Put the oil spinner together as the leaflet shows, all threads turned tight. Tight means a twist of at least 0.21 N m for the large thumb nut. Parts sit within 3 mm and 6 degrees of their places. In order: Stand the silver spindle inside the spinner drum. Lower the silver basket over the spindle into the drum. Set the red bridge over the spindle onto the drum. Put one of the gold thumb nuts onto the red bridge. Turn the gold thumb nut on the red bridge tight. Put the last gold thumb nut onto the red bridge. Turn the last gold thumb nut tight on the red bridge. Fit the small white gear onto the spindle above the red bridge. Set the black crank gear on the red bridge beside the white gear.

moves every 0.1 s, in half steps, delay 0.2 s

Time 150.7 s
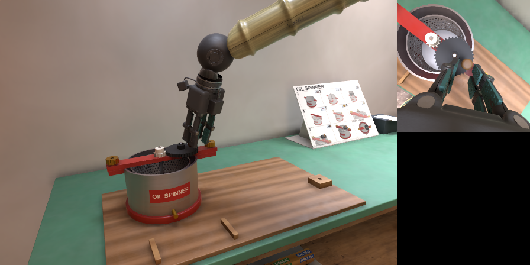C515 R496547421476594526574500568034e617451371

R490446494500502500500
R478440485501504498517
R465432475501508498500
R454422469500512500517
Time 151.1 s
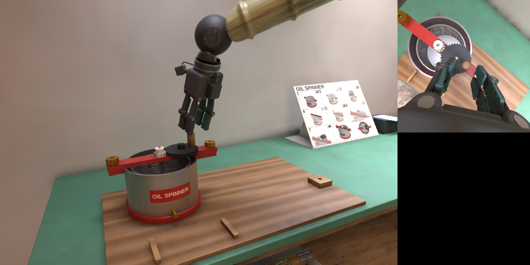C515 R494535420477594526575500566057e616446369

R451422465498512499500
R455428467500512500507
R463444474500510500500
R474462483500506500500
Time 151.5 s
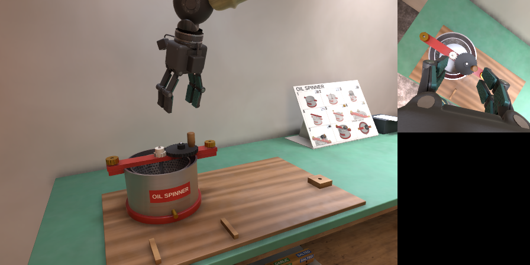C515 R484519413479594528580500559078e608438363

R485478490
R493488495500502500500
R497494497
hold
